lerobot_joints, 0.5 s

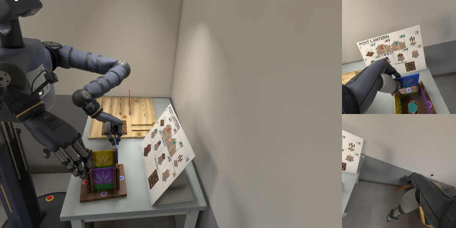R joints 94 95 -62 126 82 -89 45, 400 -421 417, 0 0 -100, 97 -26 0, 96, tips 15 -12 123, 21 106 124, 4 106 125, -13 107 122, -28 104 102. L joints 82 7 -97 117 38 -101 141, 440 -86 223, 18 -33 -93, -91 -42 -2, 0, tips 15 -39 124, 16 -53 126, 7 -45 63, -10 -42 57, -22 -41 51. Torso joints 766. Base. Camera 614 -836 817, 5 87 -50, 99 1 11
{"right_j1.pos": 93.5, "right_j2.pos": 95.1, "right_j3.pos": -62.0, "right_j4.pos": 126.5, "right_j5.pos": 82.0, "right_j6.pos": -89.5, "right_j7.pos": 44.7, "right_grip.pos": 100, "right_thumb_x.pos": 15.0, "right_thumb_y.pos": -12.1, "right_thumb_z.pos": 123.1, "right_index_x.pos": 21.1, "right_index_y.pos": 105.7, "right_index_z.pos": 124.2, "right_middle_x.pos": 4.0, "right_middle_y.pos": 106.3, "right_middle_z.pos": 125.3, "right_ring_x.pos": -12.5, "right_ring_y.pos": 106.7, "right_ring_z.pos": 121.6, "right_little_x.pos": -28.1, "right_little_y.pos": 104.4, "right_little_z.pos": 102.2, "left_j1.pos": 82.4, "left_j2.pos": 6.6, "left_j3.pos": -97.4, "left_j4.pos": 116.7, "left_j5.pos": 38.4, "left_j6.pos": -100.7, "left_j7.pos": 140.6, "left_grip.pos": 0, "left_thumb_x.pos": 14.8, "left_thumb_y.pos": -38.7, "left_thumb_z.pos": 124.3, "left_index_x.pos": 16.4, "left_index_y.pos": -53.0, "left_index_z.pos": 125.6, "left_middle_x.pos": 6.6, "left_middle_y.pos": -44.9, "left_middle_z.pos": 63.4, "left_ring_x.pos": -10.4, "left_ring_y.pos": -42.2, "left_ring_z.pos": 56.5, "left_little_x.pos": -21.9, "left_little_y.pos": -41.3, "left_little_z.pos": 51.4, "t1.pos": 765.9, "forward.pos": 0.0, "left.pos": 0.0, "turn_left.pos": 0.0}

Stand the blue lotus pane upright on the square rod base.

{"right_j1.pos": 93.6, "right_j2.pos": 95.1, "right_j3.pos": -62.0, "right_j4.pos": 126.5, "right_j5.pos": 82.0, "right_j6.pos": -89.5, "right_j7.pos": 44.7, "right_grip.pos": 100, "right_thumb_x.pos": 14.9, "right_thumb_y.pos": -12.0, "right_thumb_z.pos": 123.1, "right_index_x.pos": 21.1, "right_index_y.pos": 105.6, "right_index_z.pos": 124.3, "right_middle_x.pos": 3.9, "right_middle_y.pos": 106.3, "right_middle_z.pos": 125.3, "right_ring_x.pos": -12.6, "right_ring_y.pos": 106.7, "right_ring_z.pos": 121.6, "right_little_x.pos": -28.2, "right_little_y.pos": 104.3, "right_little_z.pos": 102.2, "left_j1.pos": 81.6, "left_j2.pos": 5.9, "left_j3.pos": -98.0, "left_j4.pos": 115.8, "left_j5.pos": 37.3, "left_j6.pos": -100.4, "left_j7.pos": 141.3, "left_grip.pos": 0, "left_thumb_x.pos": 15.8, "left_thumb_y.pos": -46.7, "left_thumb_z.pos": 121.9, "left_index_x.pos": 17.5, "left_index_y.pos": -44.3, "left_index_z.pos": 122.4, "left_middle_x.pos": 6.6, "left_middle_y.pos": -44.9, "left_middle_z.pos": 63.3, "left_ring_x.pos": -10.6, "left_ring_y.pos": -42.4, "left_ring_z.pos": 56.4, "left_little_x.pos": -21.4, "left_little_y.pos": -41.3, "left_little_z.pos": 52.0, "t1.pos": 765.9, "forward.pos": 0.2, "left.pos": 0.0, "turn_left.pos": 0.0}
